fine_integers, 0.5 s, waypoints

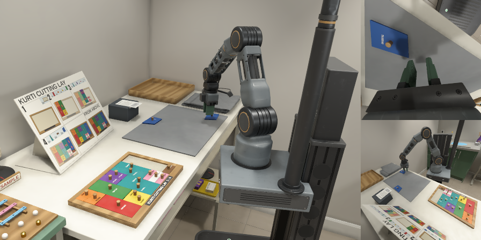R 240 -374 67, 1 1 -100, -37 93 1, 25. Base. Camera 255 1140 651, 7 -92 -39, -99 -10 5
24000,-37383,6680,-5952,30765,168,2497,0,0,0

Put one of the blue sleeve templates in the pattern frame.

22046,-45007,5161,-7403,30491,66,2497,0,-1,0
